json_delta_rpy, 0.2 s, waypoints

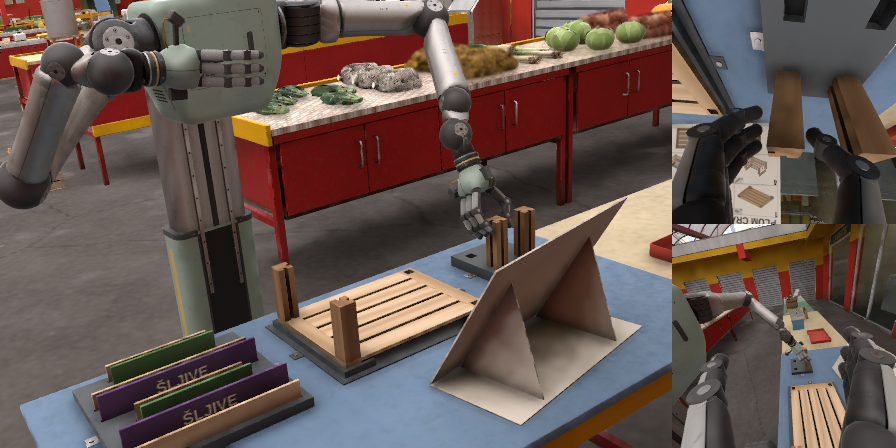R 407 -125 559, 4 100 -8, 100 -4 -8, 126, tips 0 -75 145, 23 74 147, 0 74 147, -23 74 147. L 527 419 107, 53 -3 -85, 6 100 -1, 50, tips 0 35 145, 23 -33 147, 0 -33 147, -23 -33 147. Base. Camera 1643 -779 722, -78 53 -34, 59 80 -10

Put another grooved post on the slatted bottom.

{"right": {"position": {"x": -0.1, "y": 0.1, "z": 0.0}}, "left": {"position": {"x": 0.1, "y": 0.2, "z": 0.1}, "grip": 0.23, "thumb": {"thumb_x": 0.0, "thumb_y": -9.6, "thumb_z": 0.1}, "index": {"index_x": 0.0, "index_y": 10.5, "index_z": 0.0}, "middle": {"middle_x": 0.0, "middle_y": 12.3, "middle_z": 0.0}, "ring": {"ring_x": 0.0, "ring_y": 12.3, "ring_z": 0.0}}, "base": {"forward": -0.2, "left": -0.6, "turn_left": 0.0}}
